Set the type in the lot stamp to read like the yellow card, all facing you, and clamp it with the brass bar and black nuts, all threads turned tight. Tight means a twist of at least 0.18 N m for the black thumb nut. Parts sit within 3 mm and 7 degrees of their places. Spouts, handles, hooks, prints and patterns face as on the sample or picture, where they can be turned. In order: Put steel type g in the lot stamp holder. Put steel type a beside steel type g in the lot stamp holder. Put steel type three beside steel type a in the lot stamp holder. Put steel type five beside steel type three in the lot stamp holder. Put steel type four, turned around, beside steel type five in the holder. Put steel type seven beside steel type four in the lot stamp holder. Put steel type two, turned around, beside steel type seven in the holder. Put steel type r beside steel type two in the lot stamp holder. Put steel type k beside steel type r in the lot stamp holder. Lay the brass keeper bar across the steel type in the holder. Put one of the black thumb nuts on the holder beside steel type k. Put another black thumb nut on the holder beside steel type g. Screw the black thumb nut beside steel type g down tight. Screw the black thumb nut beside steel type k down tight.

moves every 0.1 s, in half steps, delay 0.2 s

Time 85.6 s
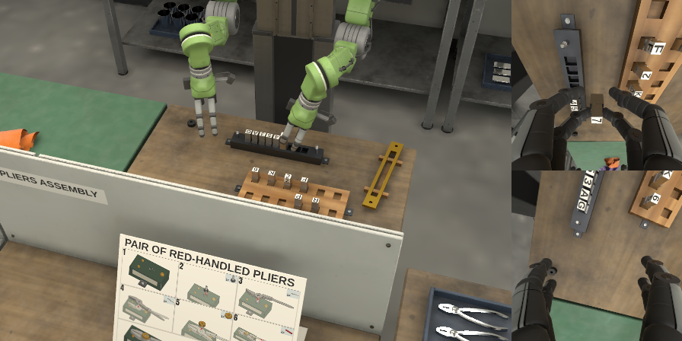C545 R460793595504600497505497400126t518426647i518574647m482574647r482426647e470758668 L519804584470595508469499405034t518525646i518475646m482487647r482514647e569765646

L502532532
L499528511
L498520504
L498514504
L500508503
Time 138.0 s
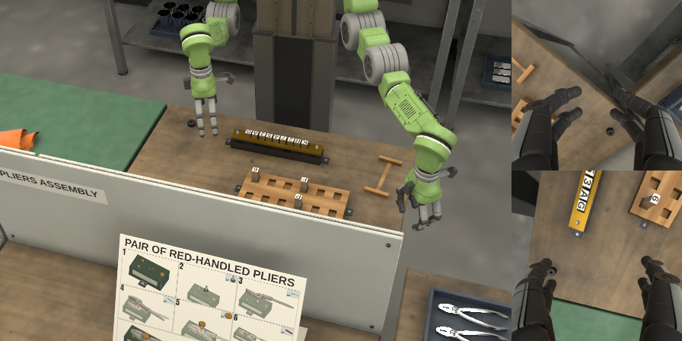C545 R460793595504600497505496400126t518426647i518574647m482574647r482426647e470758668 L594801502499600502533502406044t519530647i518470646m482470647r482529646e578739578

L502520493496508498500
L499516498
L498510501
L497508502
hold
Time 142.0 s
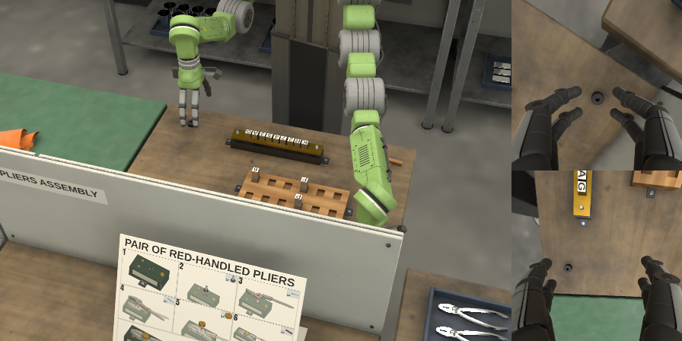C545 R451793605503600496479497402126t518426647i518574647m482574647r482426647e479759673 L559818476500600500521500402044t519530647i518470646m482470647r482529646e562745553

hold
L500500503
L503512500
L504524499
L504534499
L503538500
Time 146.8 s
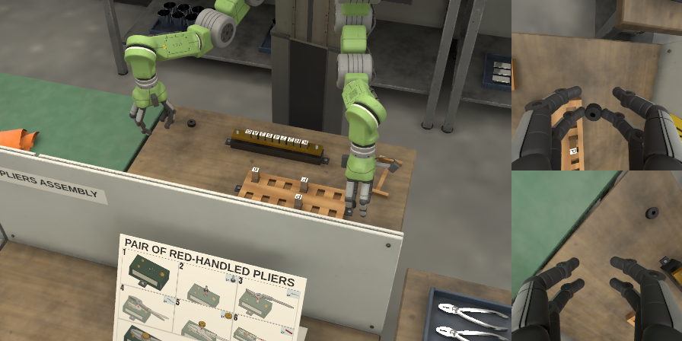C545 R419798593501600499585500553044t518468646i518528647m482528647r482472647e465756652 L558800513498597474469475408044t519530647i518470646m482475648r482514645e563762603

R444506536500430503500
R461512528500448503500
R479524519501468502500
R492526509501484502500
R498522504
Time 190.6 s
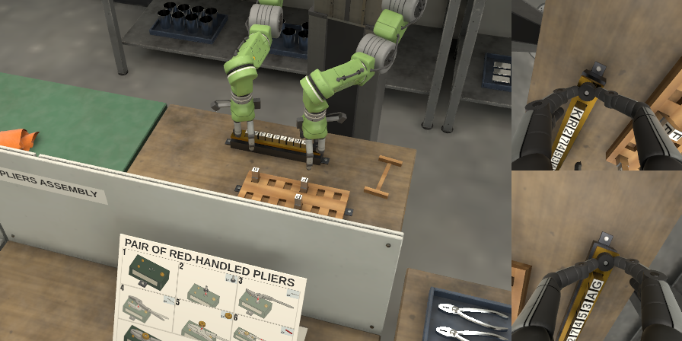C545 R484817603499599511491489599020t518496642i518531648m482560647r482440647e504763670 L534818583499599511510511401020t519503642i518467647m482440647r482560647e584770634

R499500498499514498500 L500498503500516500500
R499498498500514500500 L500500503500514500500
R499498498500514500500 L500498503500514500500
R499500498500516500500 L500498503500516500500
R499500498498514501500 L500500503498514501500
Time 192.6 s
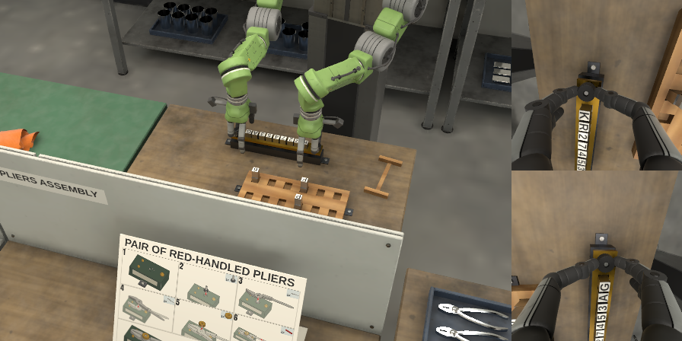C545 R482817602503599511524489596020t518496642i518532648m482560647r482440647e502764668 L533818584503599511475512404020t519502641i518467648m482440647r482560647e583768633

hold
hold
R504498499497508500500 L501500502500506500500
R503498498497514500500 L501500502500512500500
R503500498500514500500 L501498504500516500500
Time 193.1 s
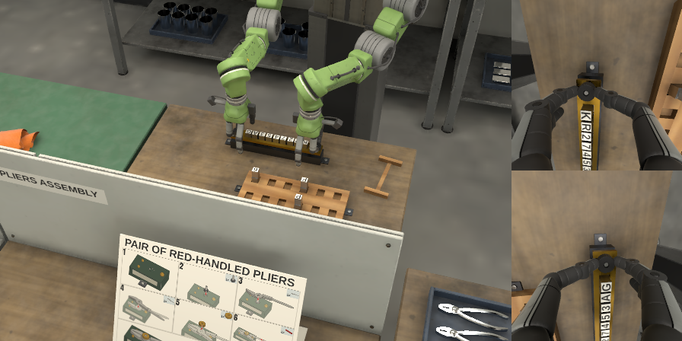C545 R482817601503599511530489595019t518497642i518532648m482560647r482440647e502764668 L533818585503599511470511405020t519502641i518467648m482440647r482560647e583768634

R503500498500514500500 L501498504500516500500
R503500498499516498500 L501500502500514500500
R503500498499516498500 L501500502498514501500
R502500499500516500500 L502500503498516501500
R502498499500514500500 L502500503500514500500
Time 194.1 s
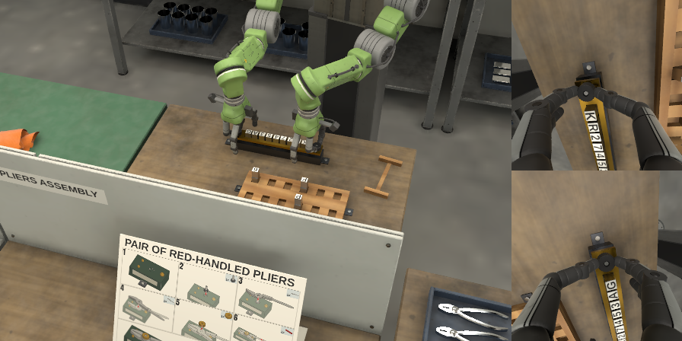C545 R481817601505599510548489587020t518497642i518532648m482560647r482440647e501765667 L533818586505599510451511414020t519502641i518467648m482440647r482560647e582767634

R500500500500506500500 L501498502499506498500
R500500500500512500500 L502500503500512500500
R499500498500514500500 L502500503498514501500
R499498498499516498500 L502498503498516501500
R500498500497516500500 L501500504500516500500
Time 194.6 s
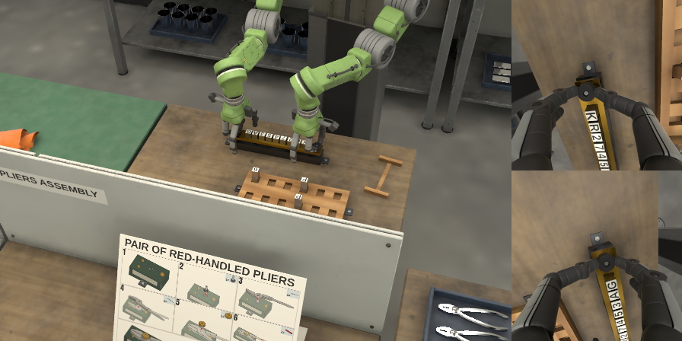C545 R481817601505599510552489585020t518496642i518532648m482560647r482440647e501766667 L533818586506599510448512416020t519502641i518467648m482440647r482560647e582766634

R498500501498516501500 L502500503500514500500
R497500500500514500500 L502498503498514501500
R497500500500514500500 L502500503498514501500
L501500502500510500500
L501500502
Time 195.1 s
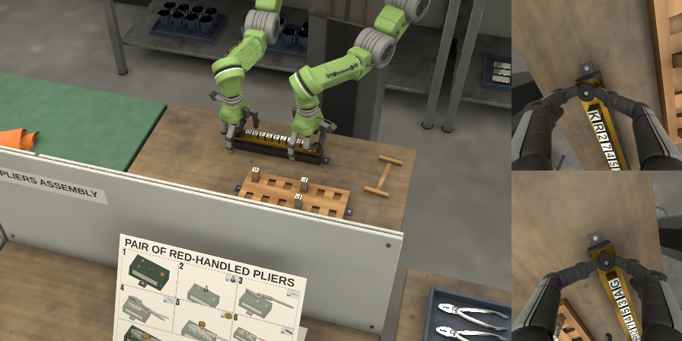C545 R481817600507599508562489578020t517497642i518533648m482560647r482440647e500766667 L533818586507599509438511423020t519502641i518467648m482440647r482560647e582766635

hold
hold
hold
R500500500500508500500 L501498502498506501500
R498500501500514500500 L501500504498512501500
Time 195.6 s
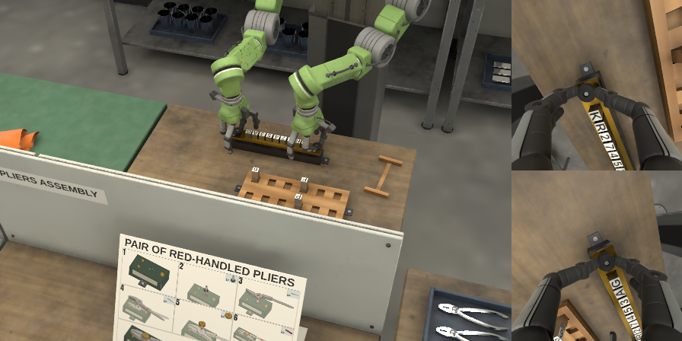C545 R480818600507599508564489576020t517497642i518533648m482560647r482440647e500767667 L533818587507599509435512425020t519502641i518467648m482440647r482560647e582766635

R498498501500516500500 L501500504500516500500
R498500501498516501500 L501498504500516500500
R497500502498516501500e500500503 L499498506500514500500
R494500505500516500500 L501498507498514501500
R494500505500514500500 L501498507498514501500
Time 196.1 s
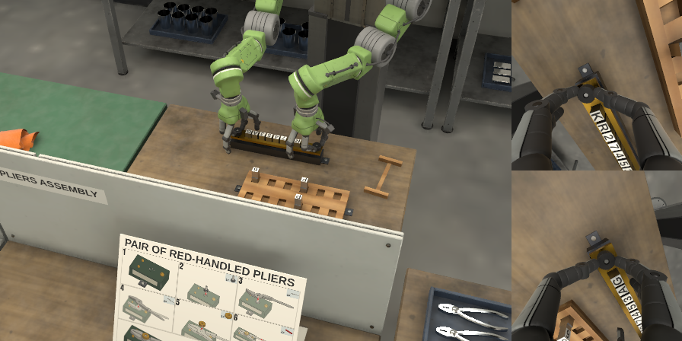C545 R480818600508599508571489569020t518497642i518532648m482560647r482440647e500767667 L533818587508599508428512432019t519502641i518467648m482440647r482560647e583765635

R495500504500514500500 L501498507500514500500
R496500505 L499500506
hold
hold
Rt501510494i500478494 Lt499489493i500520495
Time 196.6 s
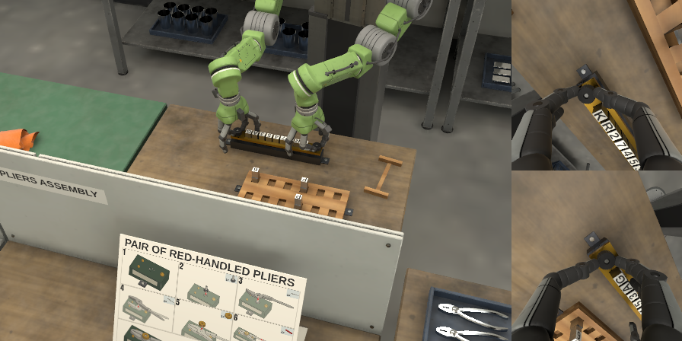C545 R480818600509599507579489560020t517497642i518532648m482561647r482440647e500767667 L533818587509599507421512440018t519502641i518467648m482440647r482560647e583764636

R501498507497500502500t500504498i500492499 L501498507497500502500t500496498i500507499
R509496515490500510500t500499500i500501500 L511496517490500510500t500501500i500499500
R518494524486498518500t500499500i500501500m500502500r500498500 L520492525486498518500t500501500i500499500m500498500r500502500
R520494525490484513500t500500499i500502500m500503500r500497500 L517494522490482513500t500500499i500497500m500497500r500503500
R514496522495464504500t500502498i500504500m500504500r500497500 L508498514496462505500t499497498i500496500m500497500r500503500
R509500518500442500500t501500498i500507500m500506500r500494500 L501500504501442502500t499499498i500492500m500494500r500506500
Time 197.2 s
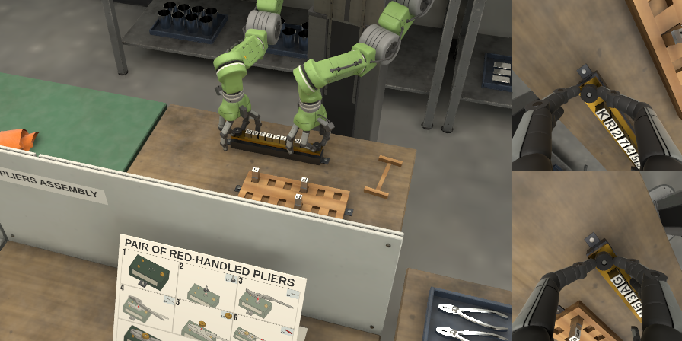C545 R480817601502600502579498561026t517491644i518533648m482561647r482439647e503769673 L534817589503600501420503440025t520509644i518467648m482439647r482561647e588767641

R506502518502426499500t501485500i500512499m500510500r500489500 L500502497503426500500t498515500i500489500m500490500r500511500
R506500518500416500500t502468500i500515499 L501502494502414499500t498531500i500486499m500491500
R507498515500412500500t501455499i500517499m500505500 L498500491500410500500t498546498i500484499
R505500514500414500500t500468500i500516499 L496498488498414501500t500533500i500484499
R504500512500422500500t500486500 L496500488500420500500t500514501
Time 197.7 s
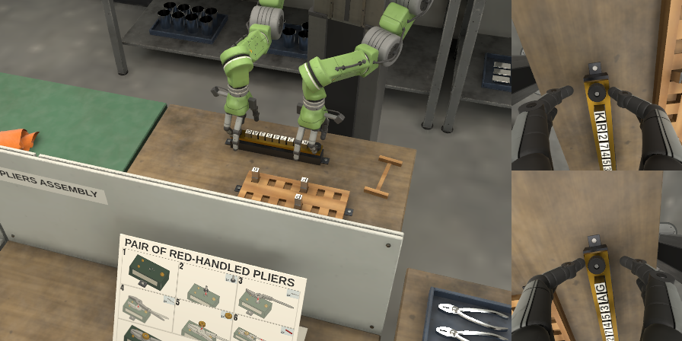C545 R483816606500600499529501596070t518461646i518547648m482573647r482427647e505768679 L535817588500600500470500405069t518538646i518453647m482427647r482574647e588770641

R502500509500438500500t500499501 L498500491500436500500
R503500508500454500500 L499498496500454500500
R504498505500476500500 L502498499500476500500
R502498503500492500500
hold
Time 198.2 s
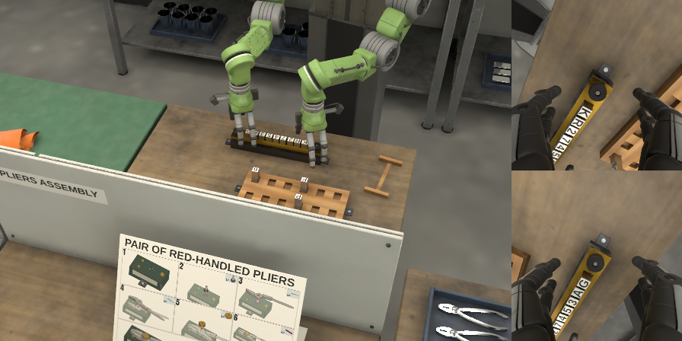C545 R483817607500600500474500597105t518440646i518560647m482574647r482426647e505766681 L534817586500600500525500403105t518561647i518440647m482426647r482574647e587772639

L501500502500500500500
hold
Lt500495500i500505500
Lt500479501i500520502
Lt500468502i500520502
Rm500499500r500502500 L501498502t500468499i500520500
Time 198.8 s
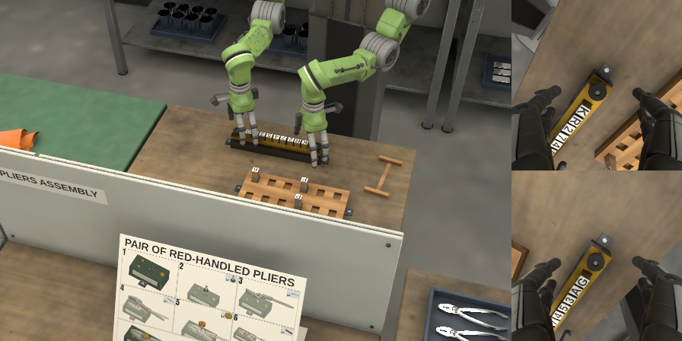C545 R483817608500600500471500596105t518440646i518560647m482574647r482426647e505766680 L534817586500600500529500404103t518559647i518441647m482426647r482574647e587772639

Rm500497500r500503500 Lt500469495i500520498
Rm500496500r500504500 Lt500470491i500520497
Rm500496500r500504500 Lt500472490i500519496
Rm500496500r500504500 Lt501472488i500519495
Rm500496499r500504499 Lt501472485i500518494
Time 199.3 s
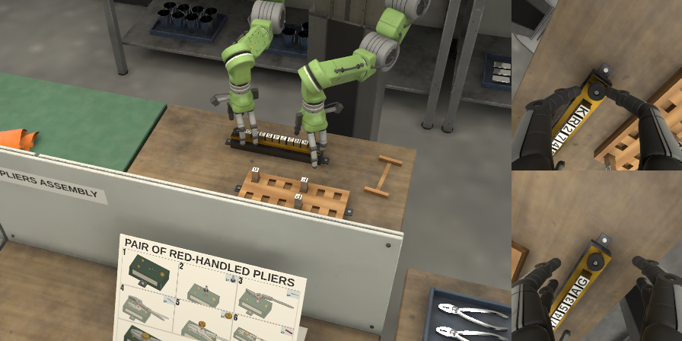C545 R483817607500600500471500596105t518440646i518560647m482570647r482430647e505766680 L534817585500600500529500404024t518515646i518475646m482426647r482574647e587772639

Rm500496499r500504499 Lt501471484
Rm500496500r500504500
Rm500496500r500503500 L497500512t500472484
Rm500496500r500503500 Li500519493
Rt500502500i500495500
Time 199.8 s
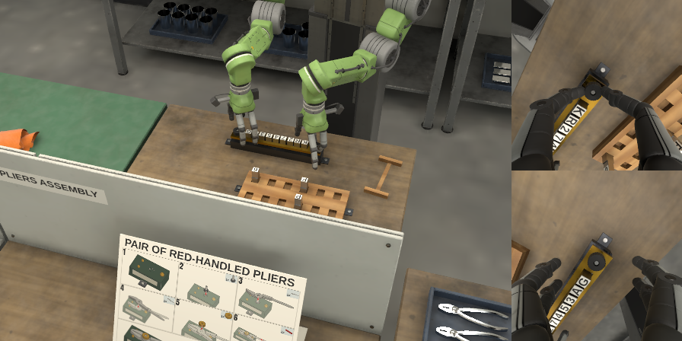C545 R484817607500600500471500596104t518440646i518560647m482562647r482438647e505766681 L534817584500600499529499404020t519512646i518476646m482426647r482574647e587772639

Rt500520501i500480502
Rt500532501i500480501
Rt500532499i500480500
Rt500531494i500480498
Rt500528493i500480497
Rt500525492i500481496
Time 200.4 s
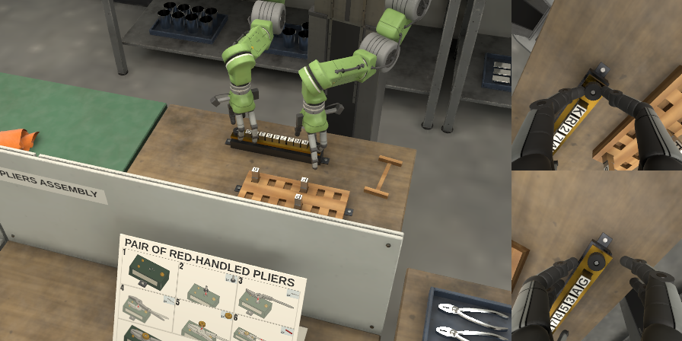C545 R484817607500600500471500596054t518470647i518540648m482560647r482440647e505766681 L534817584500600499528499404020t519512646i518476646m482426647r482574647e587772639

Rt500526489i500481494
Rt500526487i500482493
hold
Rt500524487
hold
hold
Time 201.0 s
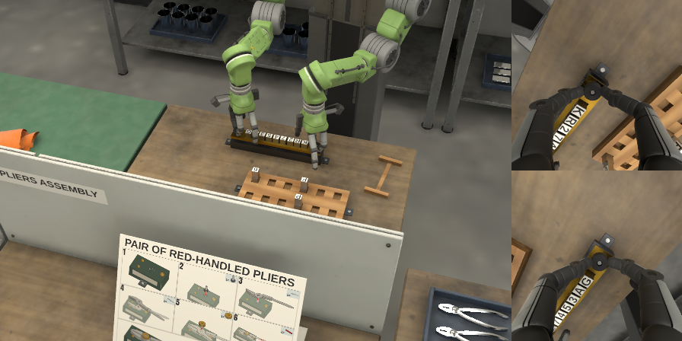C545 R484816606500600499470501595021t519487646i518523645m482560647r482440647e505766680 L535817584500600500529500404020t519511646i518475646m482426647r482574647e587772639

R502504496512506503500 L500502500512504503500
R505506484523512507500 L504504489522510506500
R505504484518516507500 L503504490519512505500
R502502493507516502500t500519489i500477492 L500502497508514501500
R500500497500514500500t500516491i500473491 L498500504501514502500i500526492
R500500500499514498500t500515492 L496498505498514501500t499481488i500528492
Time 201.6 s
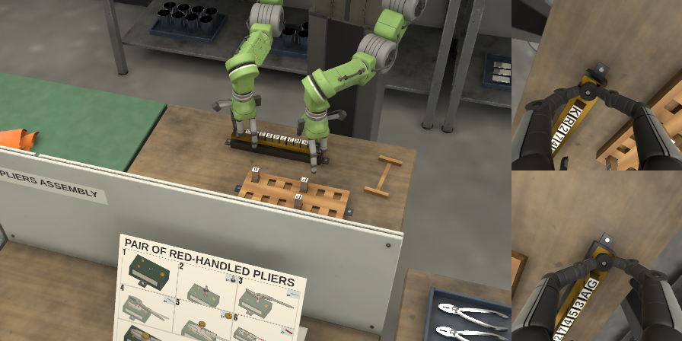C545 R484817604497599511478489597020t518494643i518530646m482560647r482440647e504763672 L535818583498599511522511403020t520505643i518468647m482426647r482574647e584771635

R499500498500516500500 L496498505500514500500
R499500498500514500500 L498500504500514500500
Rt501514492 L497498502
hold
hold
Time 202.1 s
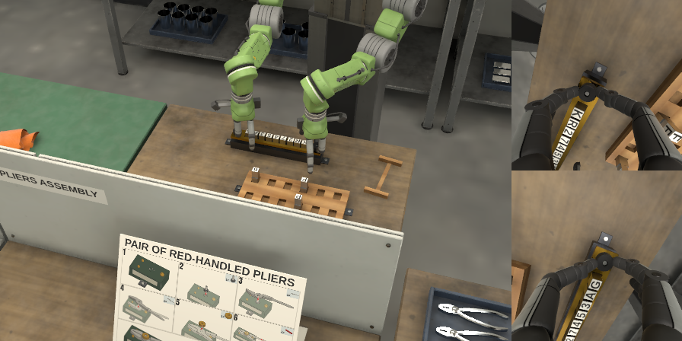C545 R484817603499599511490489599020t518494643i518530646m482560647r482440647e504764671 L535818583499599511510511401020t520504643i518468647m482426647r482574647e584770634

R499500498500506500500 L497498502500506500500
R499500498500512500500 L495498504500512500500
R499498498499514498500 L496498505500514500500
R499498498497514500500 L496498505500516500500
R499500498498516501500 L496498505500516500500
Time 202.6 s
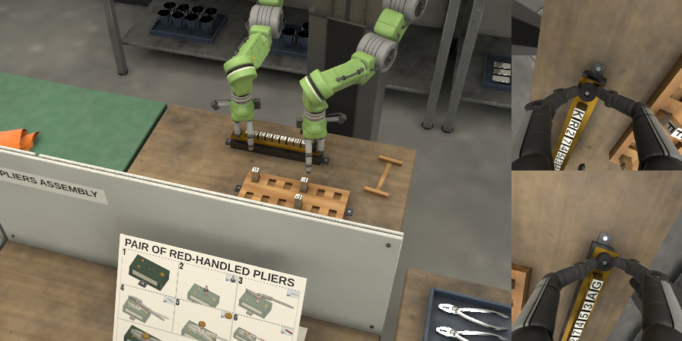C545 R484817603500599511496489599020t518494643i518530646m482560647r482440647e503764670 L534818583500599511503511401020t520504643i518468647m482426647r482574647e584769634

R499500498500516500500 L496498505500514500500
R499500498500514500500 L498498504500514500500
R497500500500514500500 L498500504500514500500
R497498500e498504497 Le501492502
hold
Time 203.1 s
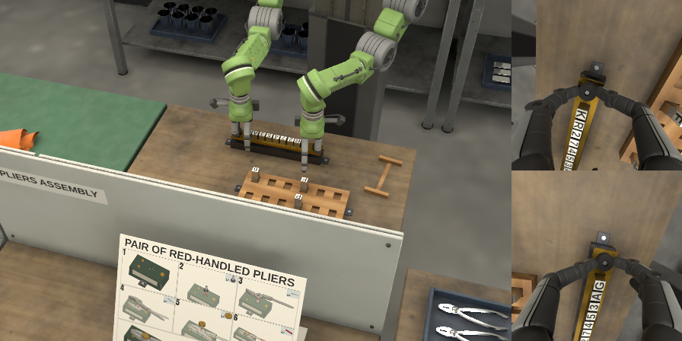C545 R484817602501599511508489599020t518494642i518530646m482560647r482440647e503764670 L534818584501599512492512401020t520504643i518468647m482426647r482574647e583768634

hold
hold
R500500500500508500500 L500498503498508501500
R499500498500514500500 L499498506498512501500
R499500498499516498500 L499500506500514500500
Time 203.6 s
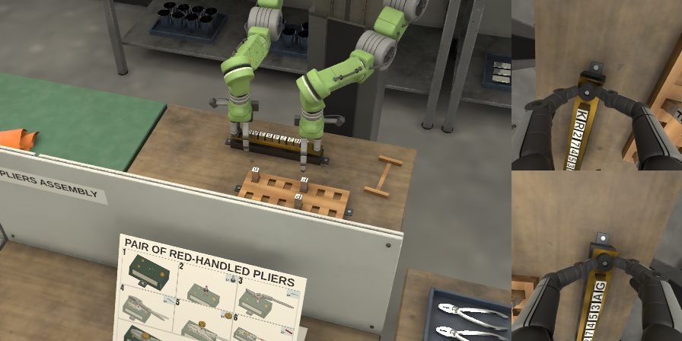C545 R483817602501599511510489599020t518494643i518530646m482560647r482440647e503765669 L534818584501599511489511401020t520504643i518468647m482426647r482574647e583767634

R499498498499514498500 L499500506500514500500
R502498499500514500500 L499498506500516500500
R502500499498514501500 L499500506500516500500
R502500499498514501500 L499500506500514500500
R502498499500514500500 L501500504500514500500
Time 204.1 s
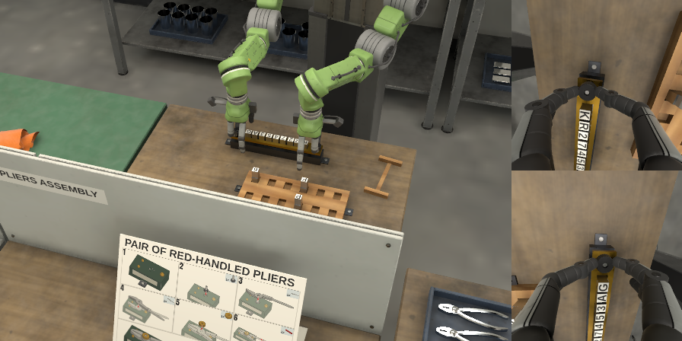C545 R482817602502599511524489596019t519495642i518530646m482560647r482440647e502765669 L533818585503599511475511404020t520503643i518468647m482426647r482574647e583767634

R503498498499510498500
hold
hold
R504500499500506500500 L502500503500506500500
R503500498500512500500 L501500504500512500500
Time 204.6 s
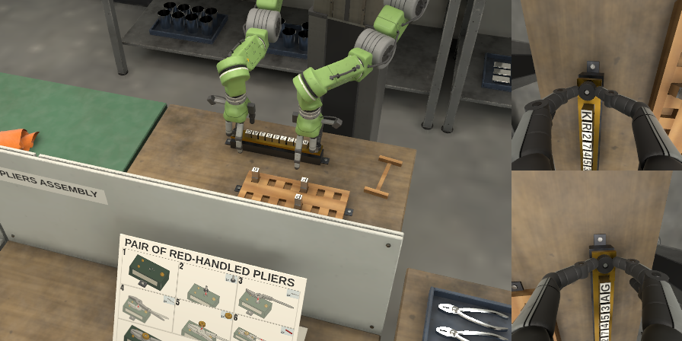C545 R482817602503599510530489595019t519495642i518530646m482560647r482440647e502766668 L533818585504599511470511405020t520504643i518468647m482426647r482574647e583766634

R503498498500516500500 L501500504500516500500
R503498498499516498500 L501500504500516500500
R503500498499516498500 L501500504500516500500
R503498498500516500500 L501500504500514500500
R505498496500516500500 L502500503501514502500
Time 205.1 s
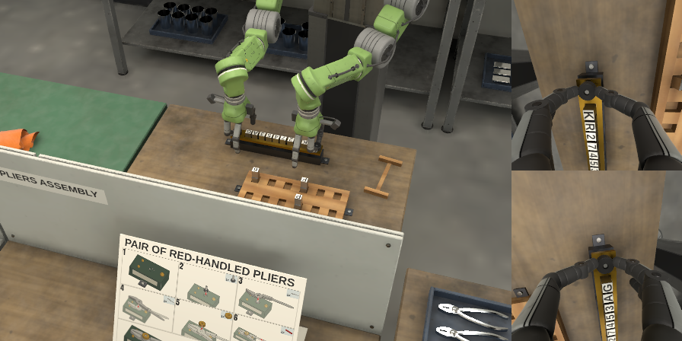C545 R481817602504599510539489591019t519495642i518530646m482560647r482440647e501766668 L533818585505599510460511409020t520504643i518468647m482426647r482574647e583766634

R506498495499514498500 L502500503500514503500
L502500503498510501500
R508498497
R509498495498502501500
hold
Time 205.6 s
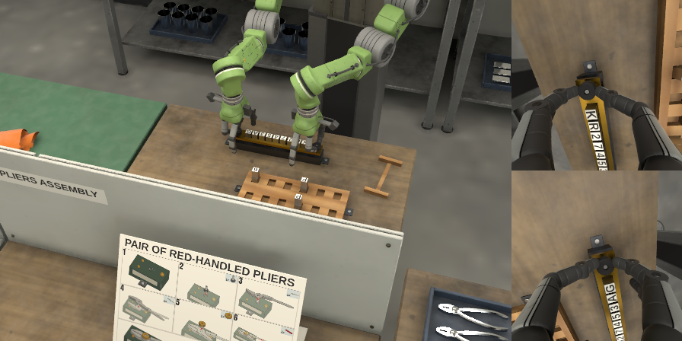C545 R480817602505599510548489587017t519497641i518530646m482560647r482440647e501766668 L532818586506599509452511413020t520504643i518468647m482426647r482574647e583765635

hold
L502500503500508500500
R509498495 L502500503500514500500
L502500503501516502500
R509498495499502498500 L504500505501514502500
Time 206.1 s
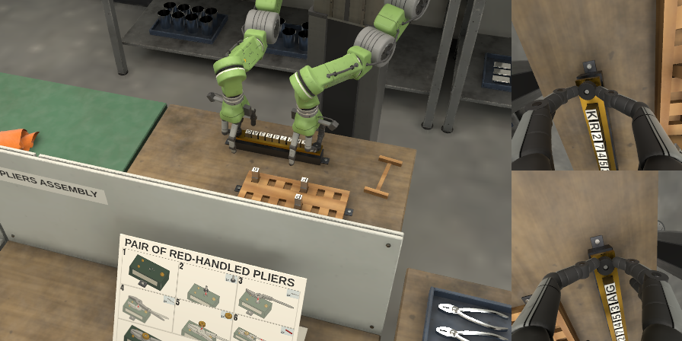C545 R480818602505599510549489587017t519497641i518530646m482560647r482440647e501767668 L532818586506599509448511415020t520504643i518467647m482426647r482574647e582765635

L504500505500514500500
L504500505500516500500
L505500504500516500500
L506500501500514500500
hold
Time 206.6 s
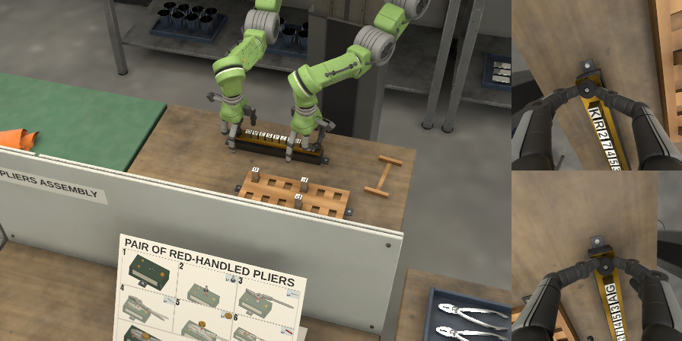C545 R480818602505599510549489587017t519497641i518530646m482560647r482440647e501767668 L532818587507599509438511422019t519503643i518468647m482426647r482574647e583765635

hold
L507500499498508501500
L507500499498512501500
L507500499500514500500
L507500499500516500500
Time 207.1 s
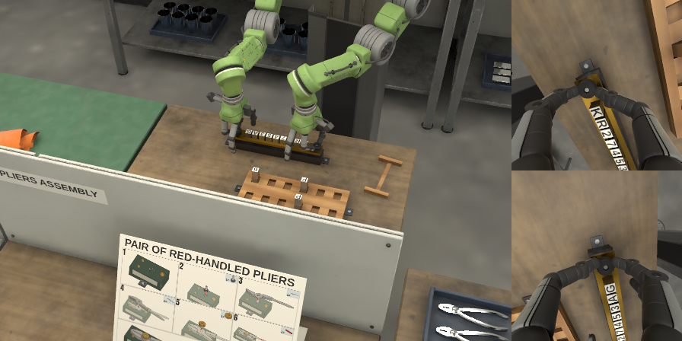C545 R480818602505599510549489587017t519497641i518530646m482560647r482440647e501767668 L532818588507599508432511427019t519503642i518468647m482426647r482574647e583764636

L507500499500516500500
L507500499498516501500
L507500499498514501500
L507500499500514500500
hold
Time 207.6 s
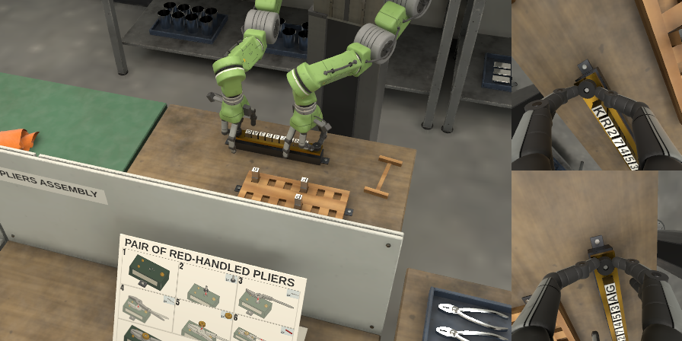C545 R480818602505599510549489587017t519497641i518530646m482560647r482440647e501767668 L532818589508599507424511436020t519503642i518468647m482426647r482574647e583764636

L504500499500504500500
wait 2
Rt500506497i500486497 Lt500491495i500515497
Rt500501500i500499500 L506500498t500499500i500501500
Rt500499500i500501500m500501500r500499500 L511498501496502505500t500501500i500499500
R510498500497500500500t500498500i500501500m500502500r500498500 L518496507492500509500t500501500i500499500
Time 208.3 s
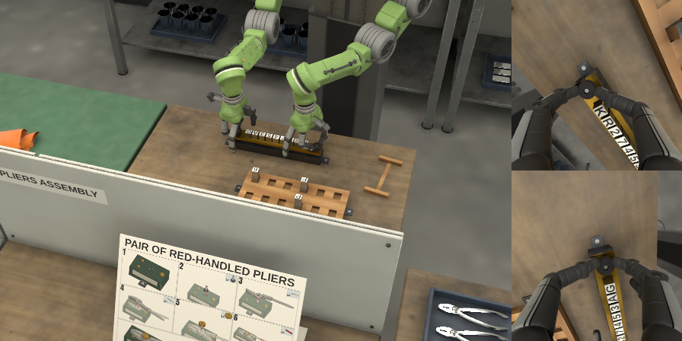C545 R480817602505599510549489587017t519497641i518530646m482560647r482440647e501767668 L532818589509599507421511440020t520503642i518467647m482426647r482574647e583763636

R516496511489500506500t500498500m500503500r500497500 L520494510490500513500t500501499i500498500
R520492523481498512500t500498500i500500499m500504500r500496500 L520492513491500512500t500500499i500497500
R517494525485484509500t499484502i500508500m500508500r500492500 L516478511495500506500t500512500i500488500
R510496520494468502500t499469502i500514501m500511500r500489500 L511464504497498502500t499526500i500483499
R505498514499448498500t499456499i500518501 L511448494496490505500t499541498i500481499
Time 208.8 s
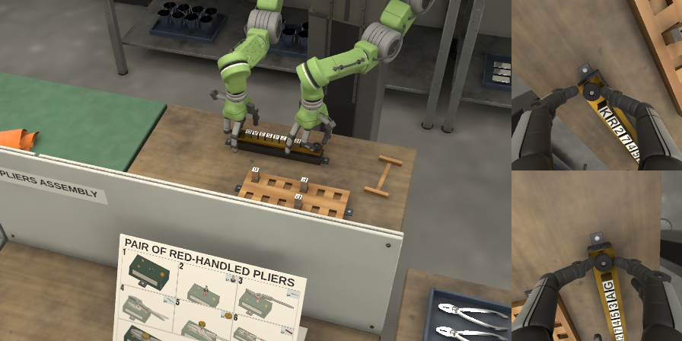C545 R482817602501600503548497587028t520489644i518533646m482563647r482437647e503769673 L535817589501600501420502440032t519513645i518465647m482426647r482574647e589766642

R502500509500434500500t500461499i500518500 L513442485496484511500t499536500i500484499
R500502510500428500500t500480500i500514500 L517448479493478513500t500522501
R501500512500430500500t500495501 L522458476491474515500
R501498512500442500500 L522464476489472516500t500502501
R502498509500458500500t500501501 L520466477488474514500
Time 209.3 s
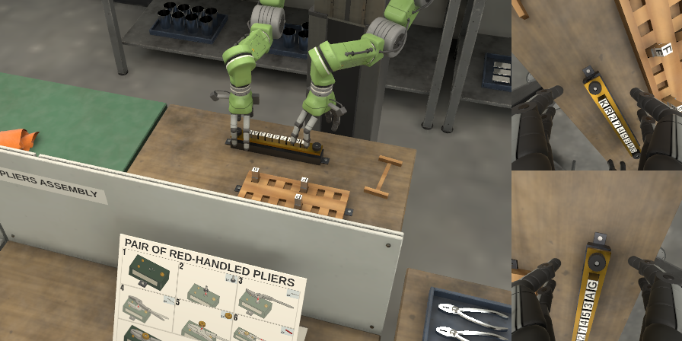C545 R484817606500600500503500600102t519439645i518556647m482574647r482426646e505769678 L538804587494600496426493433101t518559646i518442647m482426647r482574647e592763644

R501498504500478500500 L517472482490478510500
L513480487493484508500
L508488491496490505500
R501500502500500500500 L505492494497494502500
L503494498497496502500
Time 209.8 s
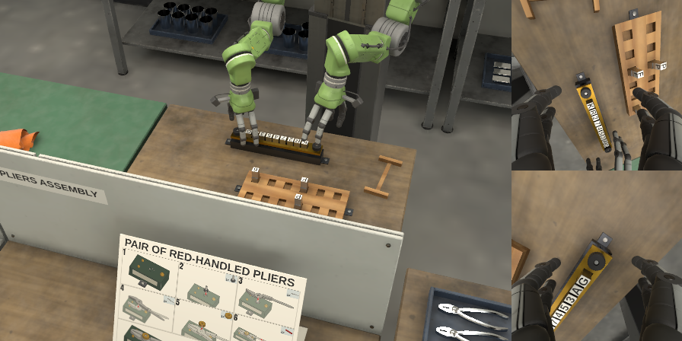C545 R484816607500600500471500596104t519439647i518560647m482574647r482426647e505767680 L542796581484598485445479419105t518561647i518440646m482426647r482574647e595765647

L504496499
R500498503m500499500r500501500 L503498500498498501500
Rm500498500r500502500
Rm500497500r500504500
Rm500496500r500504500
